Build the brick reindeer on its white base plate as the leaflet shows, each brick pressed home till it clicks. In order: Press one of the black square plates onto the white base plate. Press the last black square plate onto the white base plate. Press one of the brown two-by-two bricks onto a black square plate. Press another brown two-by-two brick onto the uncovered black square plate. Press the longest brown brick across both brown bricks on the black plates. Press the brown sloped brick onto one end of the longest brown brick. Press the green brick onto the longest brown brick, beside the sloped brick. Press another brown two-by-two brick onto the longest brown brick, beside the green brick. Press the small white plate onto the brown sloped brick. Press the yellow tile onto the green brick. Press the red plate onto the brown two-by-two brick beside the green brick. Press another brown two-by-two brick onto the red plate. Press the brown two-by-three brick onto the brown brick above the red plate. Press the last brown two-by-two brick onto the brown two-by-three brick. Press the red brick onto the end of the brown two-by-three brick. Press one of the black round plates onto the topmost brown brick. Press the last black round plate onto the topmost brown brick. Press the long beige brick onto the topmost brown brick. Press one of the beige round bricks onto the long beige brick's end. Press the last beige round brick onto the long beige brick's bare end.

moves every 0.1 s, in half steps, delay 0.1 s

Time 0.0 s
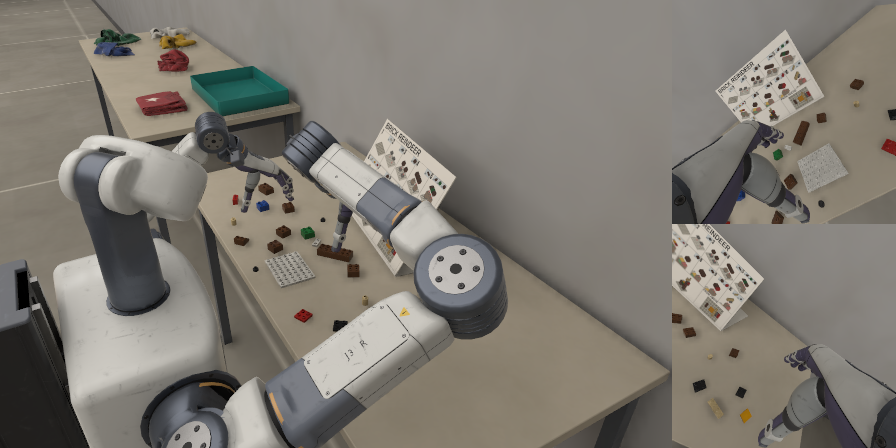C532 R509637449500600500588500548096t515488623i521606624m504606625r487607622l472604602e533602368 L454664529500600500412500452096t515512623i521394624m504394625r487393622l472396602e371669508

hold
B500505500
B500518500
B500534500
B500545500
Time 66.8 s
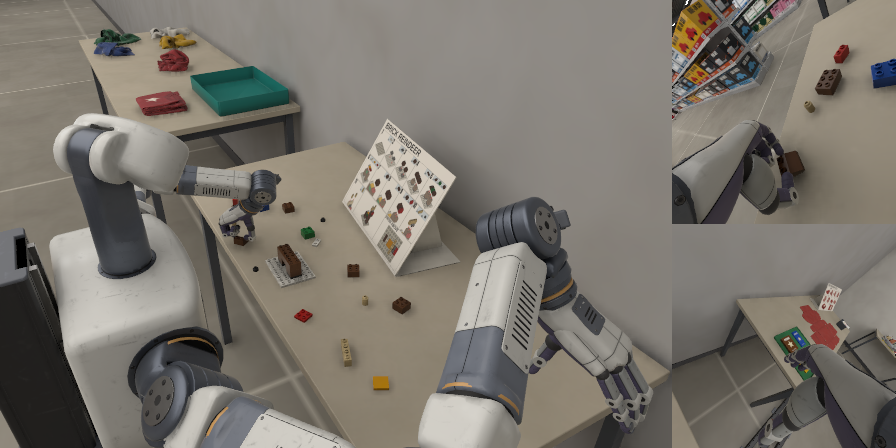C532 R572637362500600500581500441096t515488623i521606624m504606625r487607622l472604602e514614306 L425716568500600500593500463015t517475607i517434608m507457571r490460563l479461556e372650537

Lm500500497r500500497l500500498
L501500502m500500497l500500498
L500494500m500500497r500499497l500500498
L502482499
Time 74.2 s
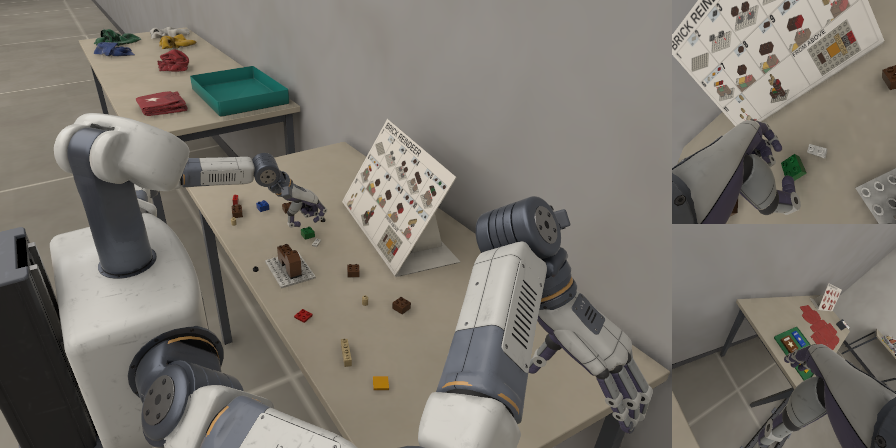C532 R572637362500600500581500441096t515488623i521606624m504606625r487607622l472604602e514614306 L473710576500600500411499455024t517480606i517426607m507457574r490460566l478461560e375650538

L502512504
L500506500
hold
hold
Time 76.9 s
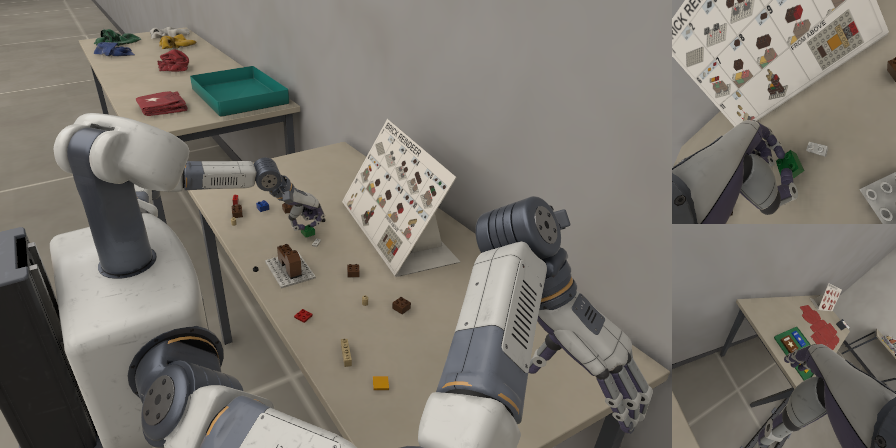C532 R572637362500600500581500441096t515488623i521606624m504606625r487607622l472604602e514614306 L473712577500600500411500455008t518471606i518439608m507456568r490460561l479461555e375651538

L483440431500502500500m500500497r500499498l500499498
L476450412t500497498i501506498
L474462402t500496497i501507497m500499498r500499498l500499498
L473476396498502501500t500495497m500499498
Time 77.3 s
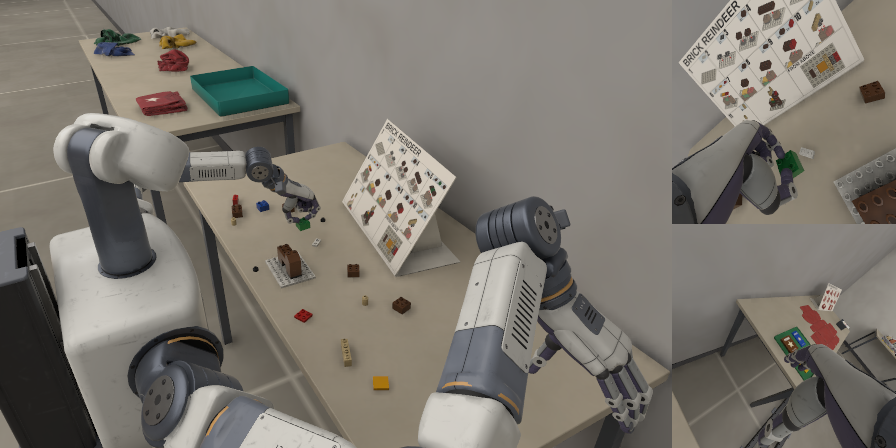C532 R572637362500600500581500441096t515488623i521606624m504606625r487607622l472604602e514614306 L470700565500600501410500456008t518470607i518439608m507456565r490459558l479459553e368645536

L475484399t500495497i502508496r499499499l500499499
L477494408498504501500t500494496i502509495
L480502426r499499499
L486514449r500498499
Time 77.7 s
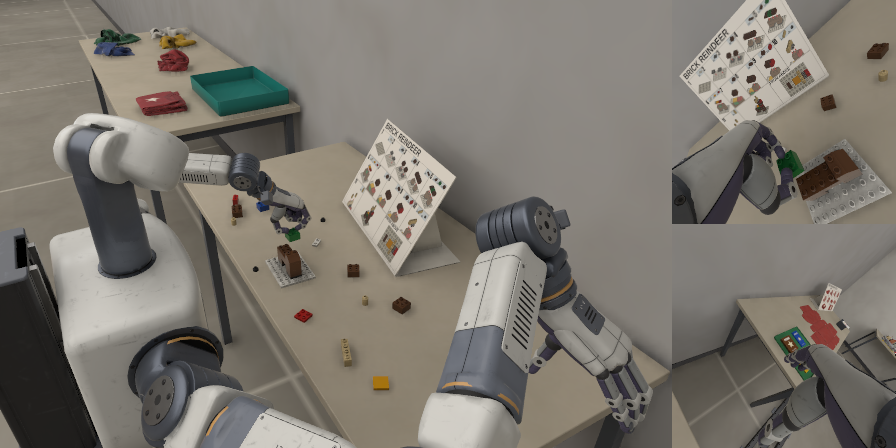C532 R572637362500600500581500441096t515488623i521606624m504606625r487607622l472604602e514614307 L465696544500600501410500457008t518470607i518439608m507455563r490458557l478458551e360639533

L492522473
L497520488
L501512497
hold
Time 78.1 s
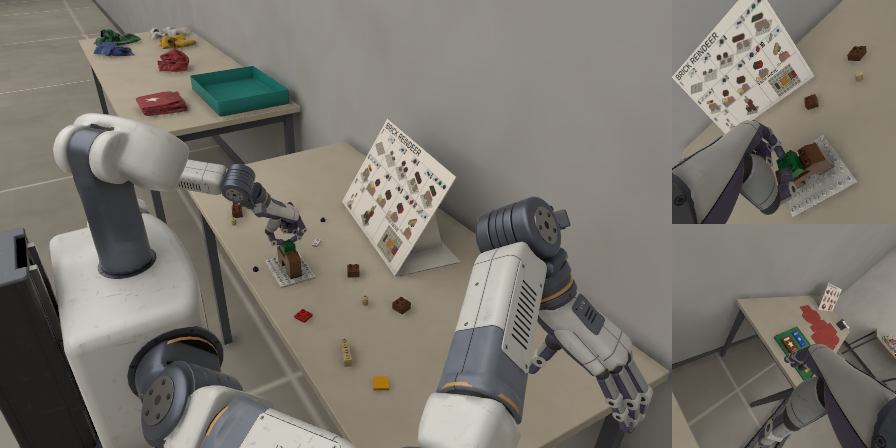C532 R572637362500600500581500441096t515488623i521606624m504606625r487607622l472604602e514614306 L463700536500600500409500458008t518470607i518439608m507455563r490457556l478458551e359638532

hold
hold
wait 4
L499502498500504500500
L500504496500508500500
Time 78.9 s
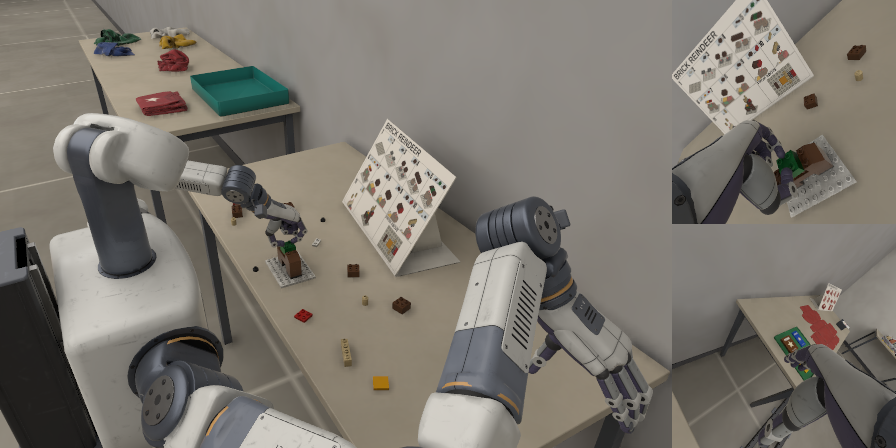C532 R572637362500600500581500441096t515488623i521606624m504606625r487607622l472604602e514614306 L463700536500600500409500458008t518470607i518439608m507455563r490457556l478458551e359639532

L500506496
hold
L501504497
L499504498
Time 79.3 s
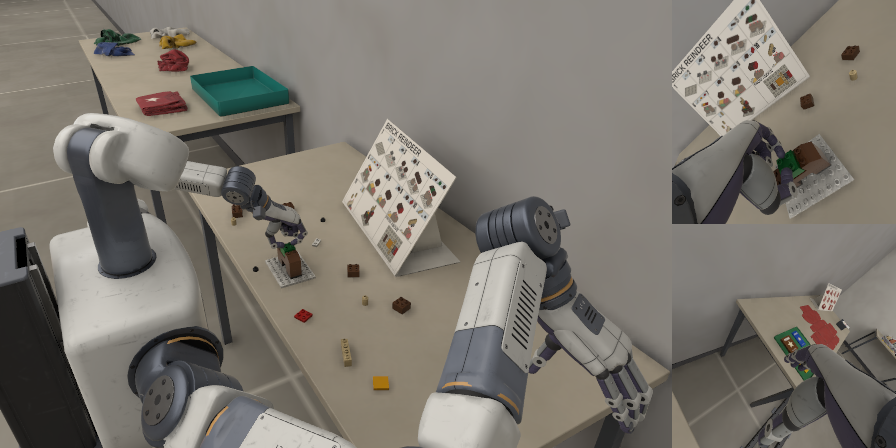C532 R572637362500600500581500441096t515488623i521606624m504606625r487607622l472604602e514614306 L463701536500600500408500461008t518470607i518439608m507455563r490457556l478458551e359639532

L499512498
L498518501
L498524501
L498526501
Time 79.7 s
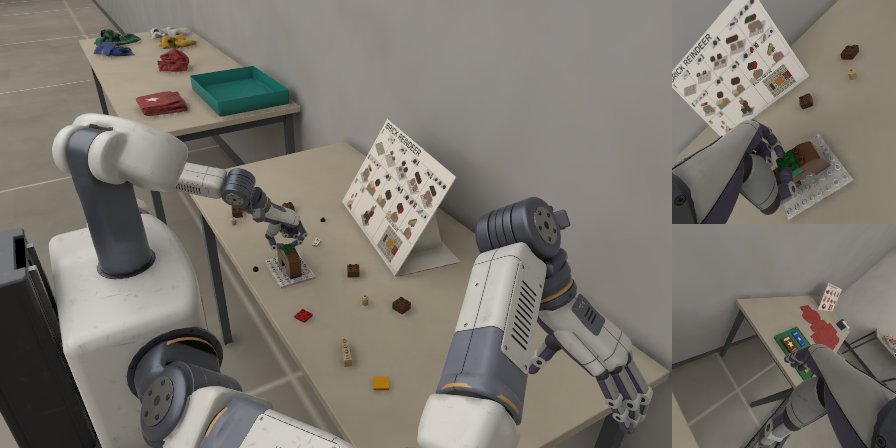C532 R571637362501600500581500441096t515488623i521606624m504606625r487607622l472604602e514614307 L463703535500600500408500461008t518469606i518438608m507455563r490457556l478458551e359639532

L497522499
L498522501
hold
hold
L500510500t500496499i501508498
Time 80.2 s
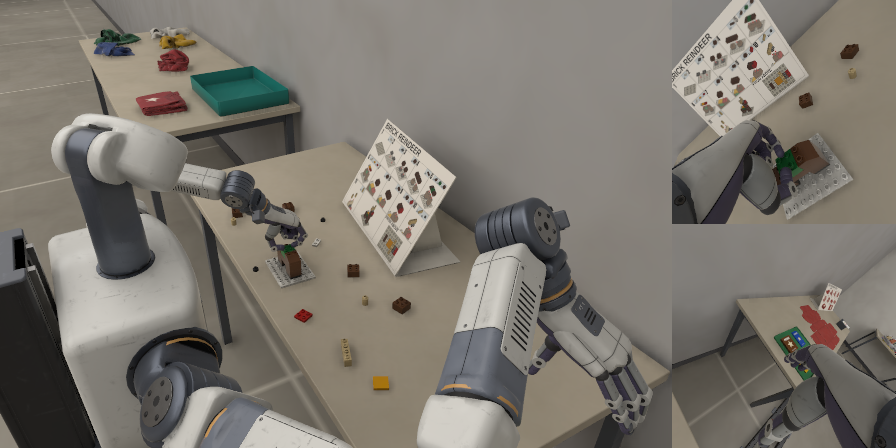C532 R571637362501600500581500441096t515488623i521606624m504606625r487607622l472604602e514614306 L463703535501600501408501461008t518469605i518437607m507455563r490457556l478458551e359639532

L500502500t500499499i500503499
L500498500t500501500i500499500
L500496500t500504500i500497500
L500488500t500506500i500494500
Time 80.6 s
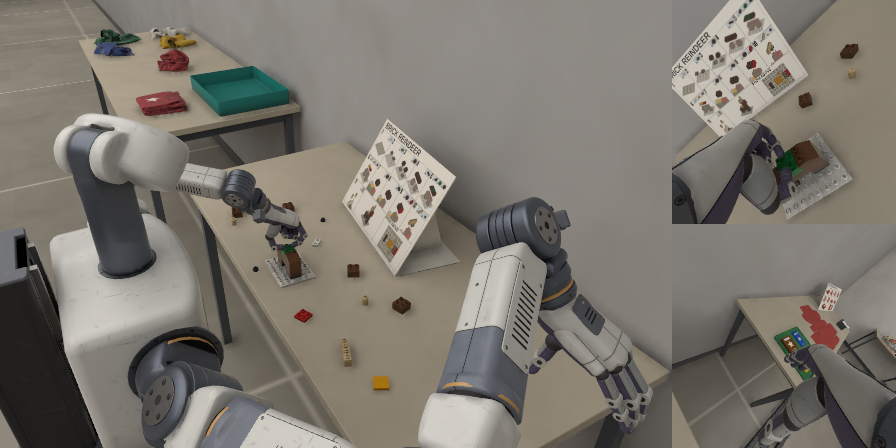C532 R572637362500600500581500441096t515488623i521606624m504606625r487607622l472604602e514614306 L463703535500600500408500461008t518470606i518438607m507455563r490457556l478458551e359639532

L502480499500502500500t499510501i499489500m500501505r500502503l501502503
L514468498500504500500m500502507r500501503l500501503
L533462496500506500500m500501509r500502507l501502505
L563478494500516500500t499501500r500501503l500501503
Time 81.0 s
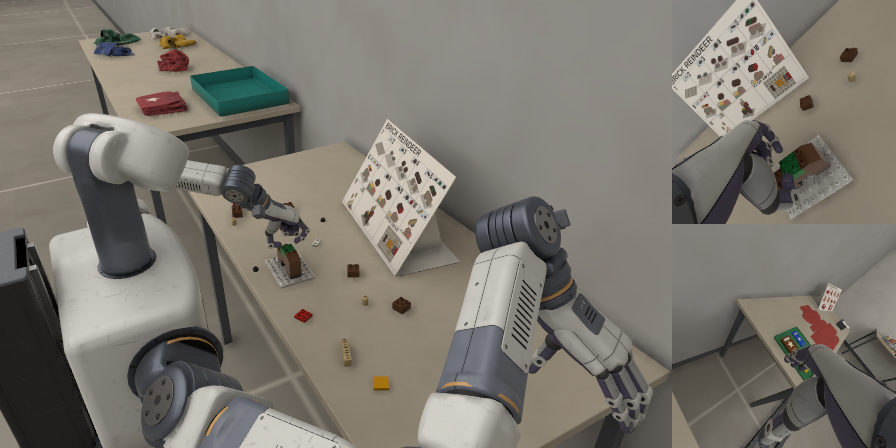C532 R572637362501600500581500441096t515488623i521606624m504606625r487607622l472604602e514614307 L464699535500600500407500462022t517479606i517428607m507457567r490458558l478459553e359639532

L589504489500528500500m499499504r500503504
L600524489500532500500r500501503l500500502
L603532490500532500500m500500502r500500504e596552523
L598538489500530500500m500500501r500500502e594546515
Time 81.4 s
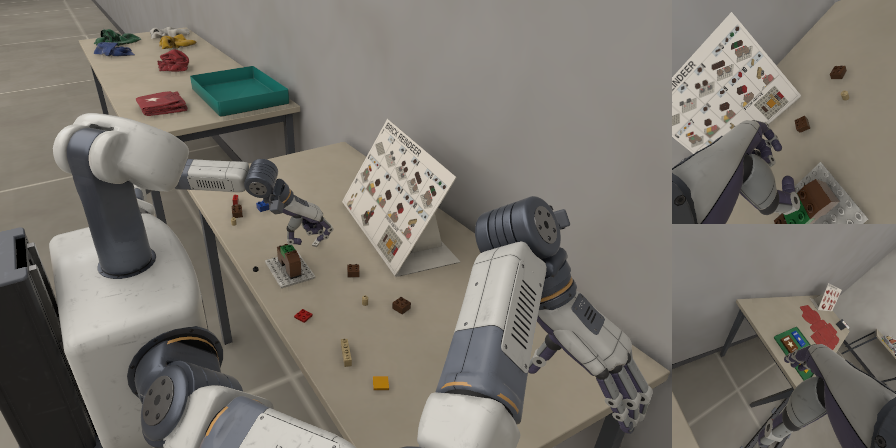C532 R572637362500600500581500441096t515488623i521606624m504606625r487607622l472604602e514614307 L480698533499600500402499478024t516480606i517426607m506456573r490461563l478460556e374649538

L593540487501528497500r500500502l500500502
L582542488501522497500r500500501
L568538492502516499500
L544532496l501501501
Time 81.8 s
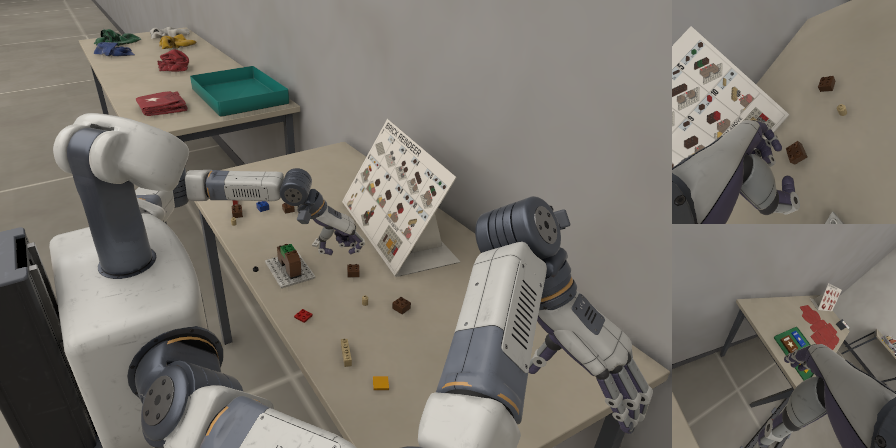C532 R572637362500600500581500441096t515488623i521606624m504606625r487607622l472604602e514614307 L499706531500600500400500498024t516480606i517426607m506456574r490460566l478460559e393659540

L523528498
L508520499
L502512499499500498500
hold
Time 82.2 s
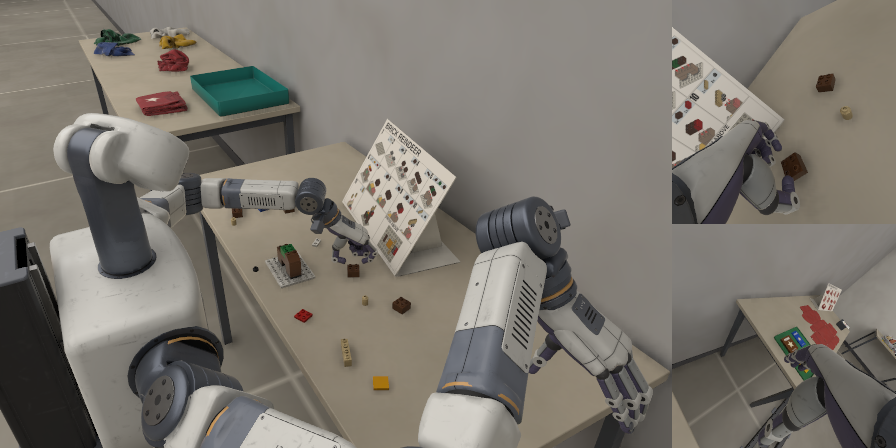C532 R572637362500600500581500441096t515488623i521606624m504606625r487607622l472604602e514614307 L506712530500600500400500501024t516480606i517426607m506456574r490460566l479461560e400663539

L500502500
hold
L500502500
hold
hold
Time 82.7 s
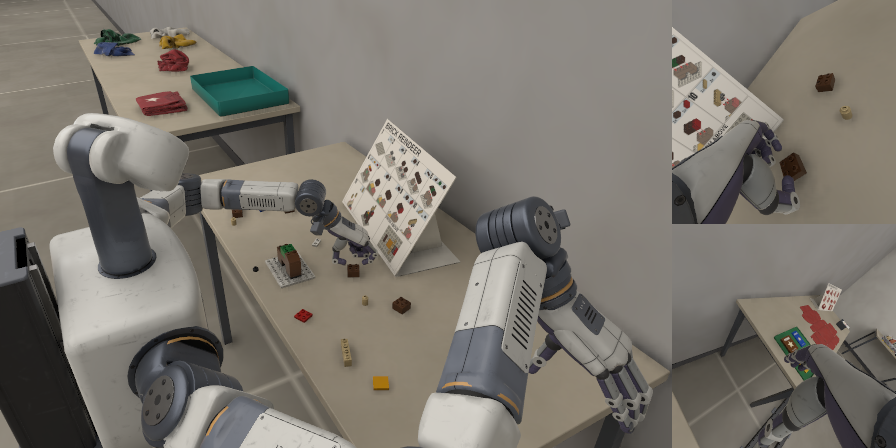C532 R572637362500600500581500441096t515488623i521606624m504606625r487607622l472604602e514614306 L506713530500600500400500501024t516480606i517426607m506456574r490460566l479461560e400663539

L500508500t501495500i500504501
L499516498
L499514498i500505500
L500506500t500497500i500505500
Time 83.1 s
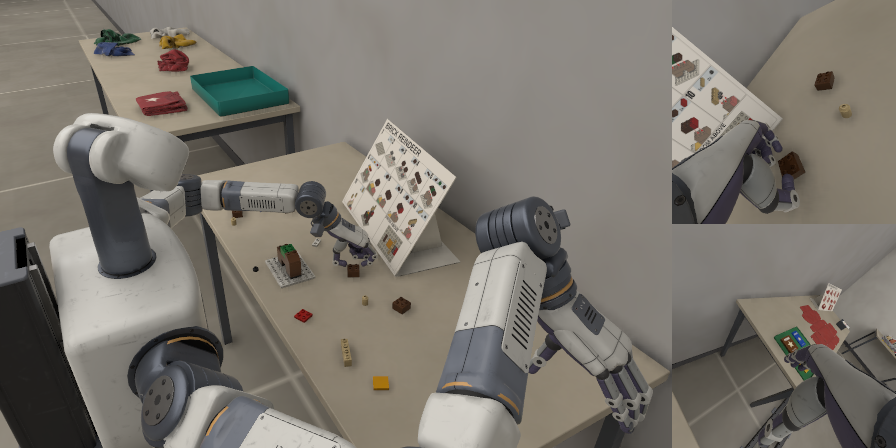C532 R572637362500600500581500441096t515488623i521606624m504606625r487607622l472604602e514614306 L506715530500600500400500501019t517477606i517428608m506456574r490460566l479461560e400664539

Li500505500
Li501505500
Lt501498500i501505500
Lt501497500i501505500
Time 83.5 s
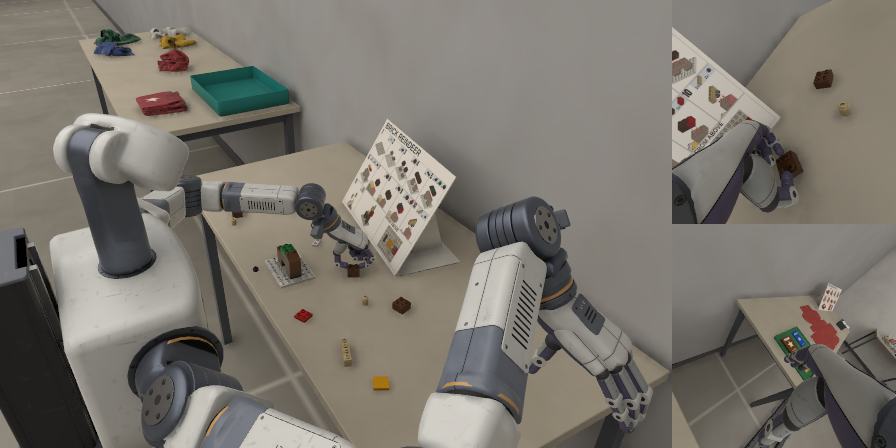C532 R572637362500600500581500441096t515488623i521606624m504606625r487607622l472604602e514614306 L506715530500600500400500501013t517474607i517434608m506456574r490460566l479461560e400664539

Lt500497500i500505500
Lt500496500i500505500
Li500505500
Lt500500499i500502499
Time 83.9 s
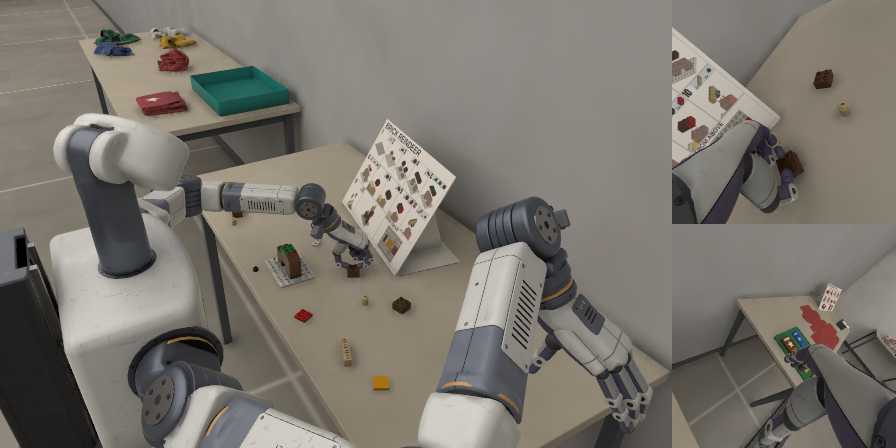C532 R572637362500600500581500441096t515488623i521606624m504606625r487607622l472604602e514614306 L506715530500600500400500501008t517471607i518439608m506457574r490460566l479461560e400664539

Lt500496497i501505496m500500498r500500498l500499498
Lt501493496i502507495m500500497r500500497l501500497
Lt500497498i501504497m500500497
Lm500500497r500500497l501500497
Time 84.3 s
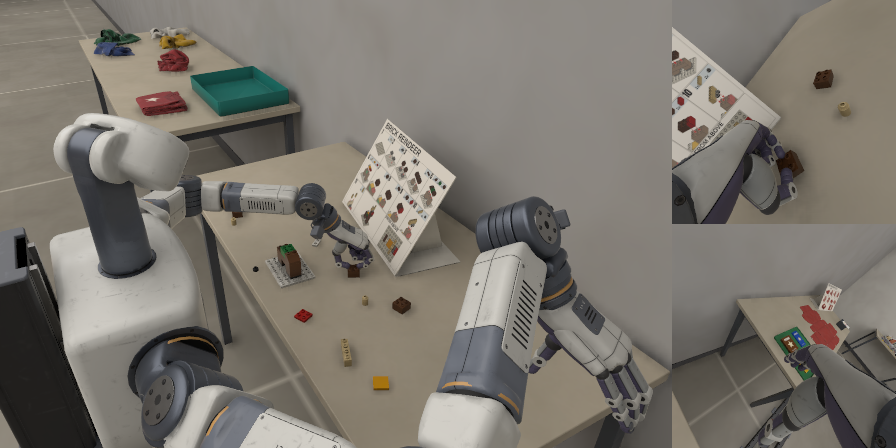C532 R572637362500600500581500441096t515488623i521606624m504606625r487607622l472604602e514614306 L506715530500600500400500501007t518470607i518439608m506456572r490460564l479461558e400664539

Lm500500497r500500497
L498494501i501505498m500500497l500500498
L495484502500498500500m500500497r500500497l500500498
L479470507500494500500
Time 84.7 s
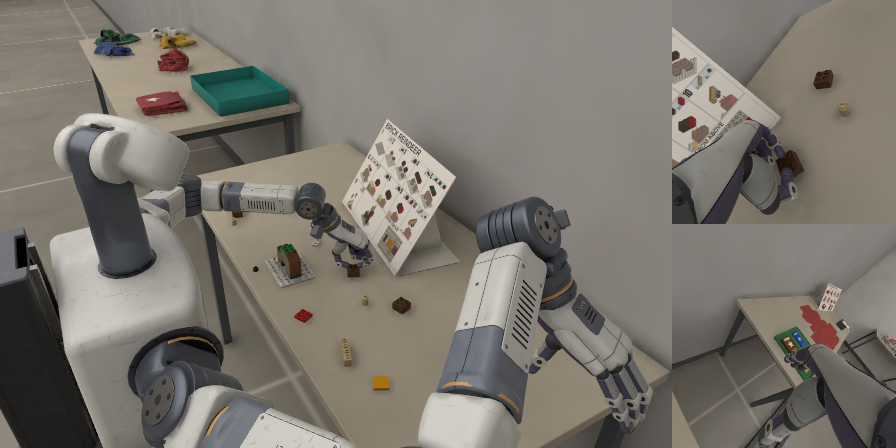C532 R572637362500600500581500441096t515488623i521606624m504606625r487607622l472604602e514614306 L506715530500600500400500501007t518470606i518438608m506456568r490460561l479461555e400664539

L461458511500490500500m500500497r500499498l500499498
L437442517500484500500
L420430522500476500500
L413428526500472500500i501506497m500499499r499499499l500499499
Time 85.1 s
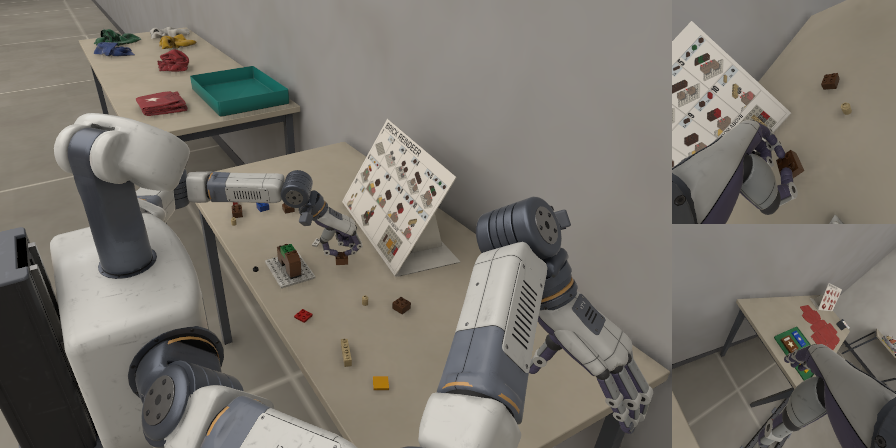C532 R572637362500600500581500441096t515488623i521606624m504606625r487607622l472604602e514614306 L496705533500600500400500492007t518470606i518438608m506456565r491460559l479460553e392659540

L411430526498470501500t500497498m500499499r499499498
L407432528499470503500t500496498i501507496m500499498l500499499
L405438527499472503500t500495498i501508496r500499498l500499499
L403462528500474500500t500494497i502509496r500499499
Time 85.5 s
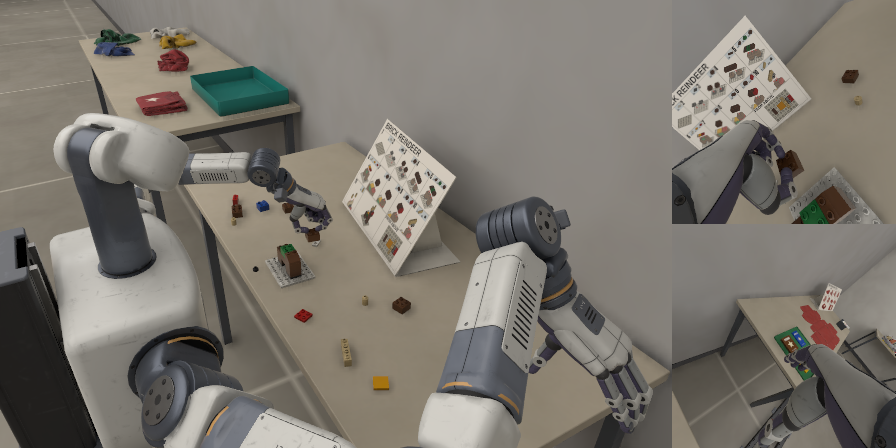C532 R572637362500600500581500441096t515488623i521606624m504606625r487607622l472604602e514614306 L477690538500600500404500471008t518470607i518438608m506455564r490459557l478459552e373647538

L405492527500476500500t500495497i502508496
L432534519500484500500r500499499l500500499
L465562511t499498498i500506497
L489564505i500505497r500499500
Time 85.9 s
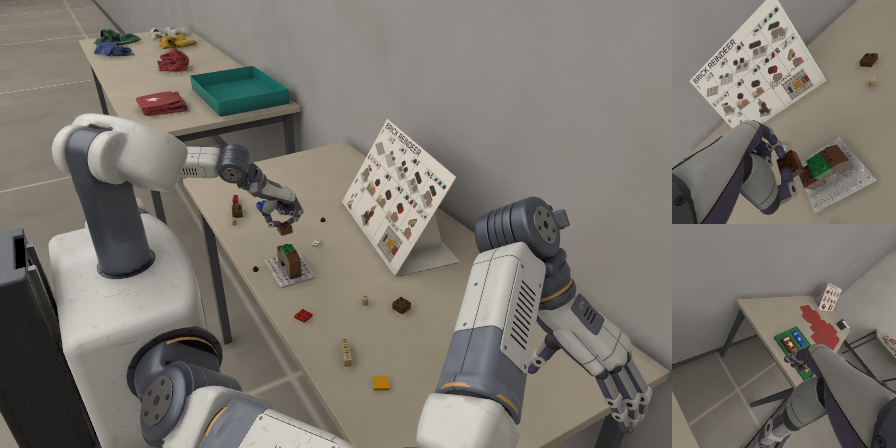C532 R571637362501600500581500441096t515488623i521606624m504606625r487607622l472604602e514614307 L460691543501600500410501457008t518470607i519438608m506455563r490458556l478458551e356636530

L497546503m500500501l501500501
L500526500r500500501
L500512500
L500504500
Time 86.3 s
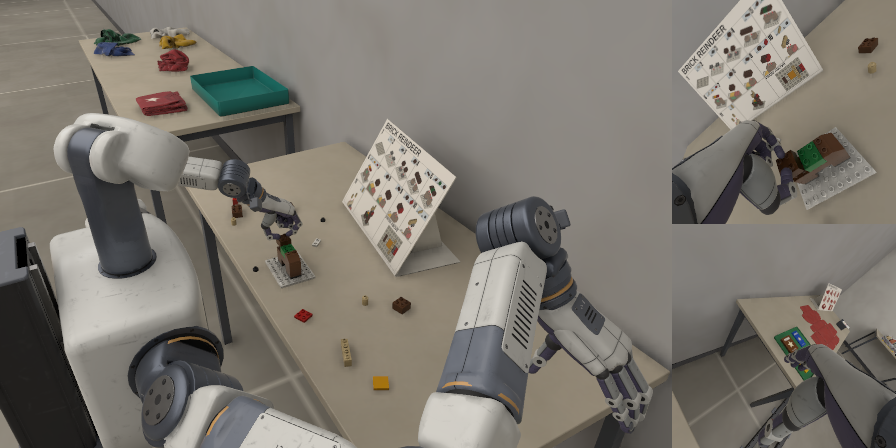C532 R572637362500600500581500441096t515488623i521606624m504606625r487607622l472604602e514614306 L460700543500600500410501457008t518470607i518438608m506455564r490457557l479458552e356636530

L500502500
Li501506497
Lm500500499r500500499
Ll500500499
hold
Lt499497498
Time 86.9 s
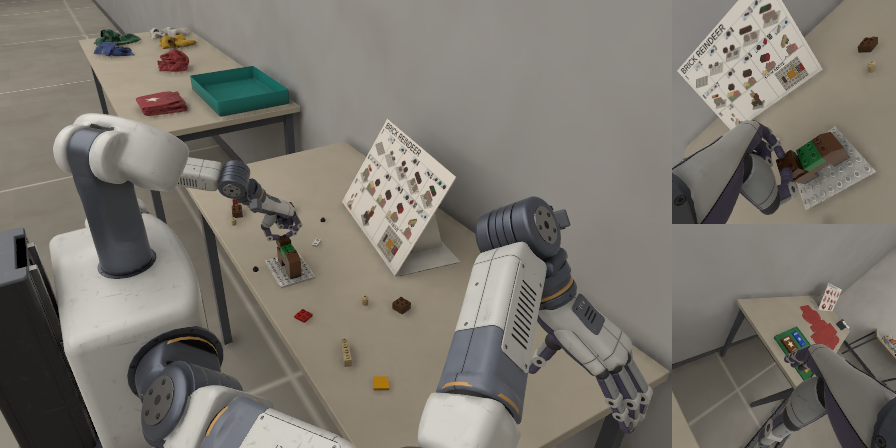C532 R572637362500600500581500441096t515488623i521606624m504606625r487607622l472604602e514614306 L459700543500600500410500457008t518470607i518438608m506455563r490457556l478458551e356636530

Li501507497
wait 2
L501504497500504500500t500496497
L500506496500508500500
L500506496
L500504496
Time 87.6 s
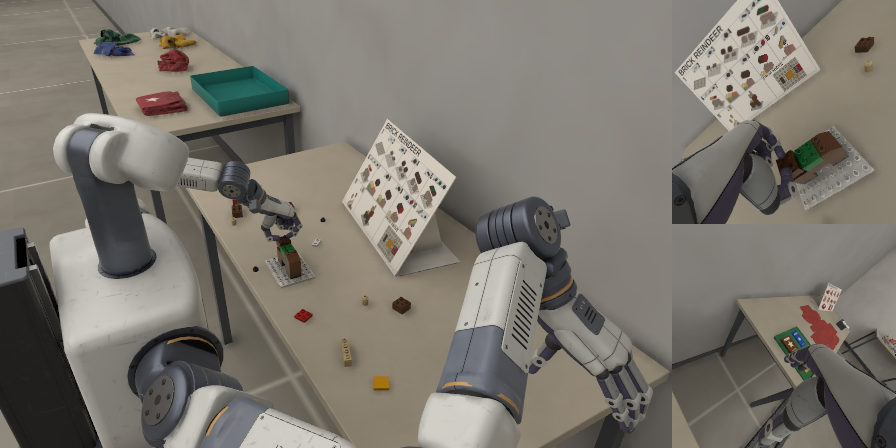C532 R572637362500600500581500441096t515488623i521606624m504606625r487607622l472604602e514614306 L460701543500600500408500460008t518470607i518438608m506455563r490457556l478458551e356636530

L501504497500502500500i502508496
L502504499
L500510500t500495497
L499518498t499497497i501507496
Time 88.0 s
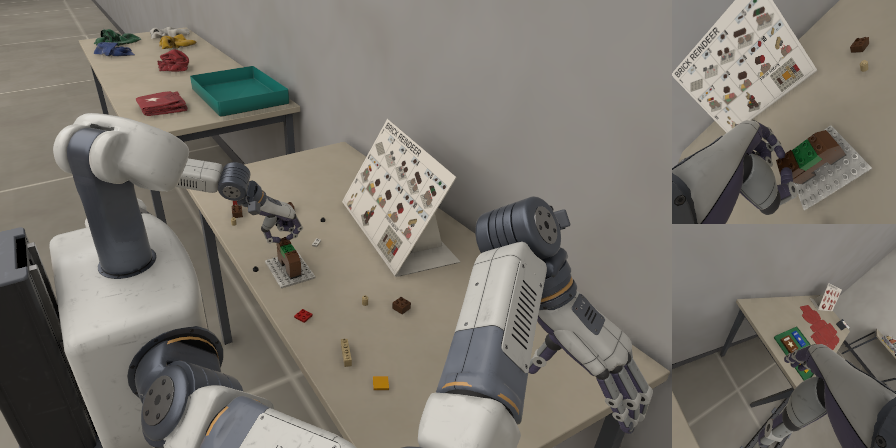C532 R572637362500600500581500441096t515488623i521606624m504606625r487607622l472604602e514614307 L460702543500600500408500461008t518470607i518438609m506455563r490457556l478458551e356636531

L497524499t499498498i501506497
L497528499t499497498i501507497
L497524499t499496498i501508497
Lt500495498i501509497
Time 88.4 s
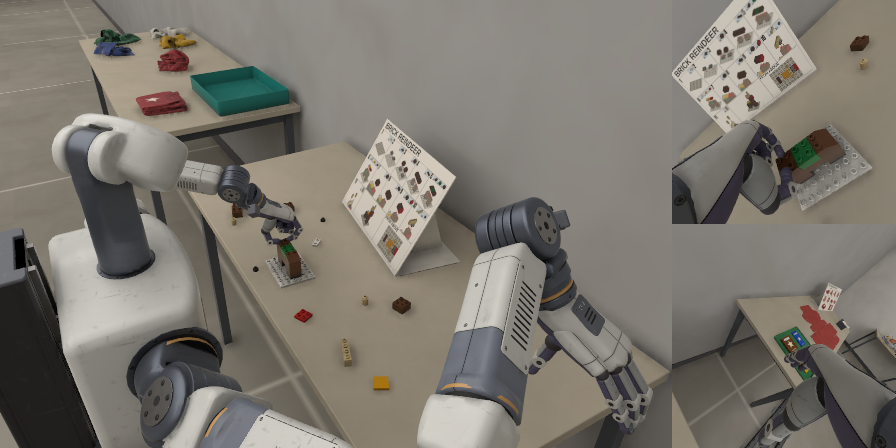C532 R571637362501600500581500441096t515488623i521606624m504606625r487607622l472604602e514614307 L460703543501600501408502461008t518470606i518438607m506455563r490457556l478458551e356636531

Lt500494498
Li502510497
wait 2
L499510498t500497499i501505499
L500502500t499500500i499500500
L500498500t500503500i500498500
